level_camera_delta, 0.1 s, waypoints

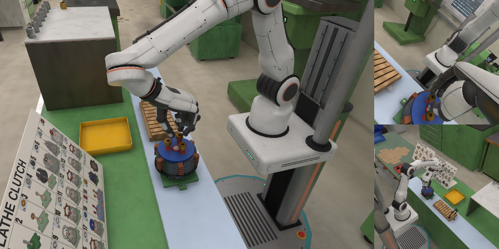R -13 506 661, 6 100 3, 87 -7 49, 19, tips 21 48 176, 34 87 178, 8 91 178, -14 58 84, -31 58 76. Base. Camera 1498, 2 59 81, 100 -4 0

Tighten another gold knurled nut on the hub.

R496498495502466500504t500498500i500503500m500501500r500500502l500500501 B500500500
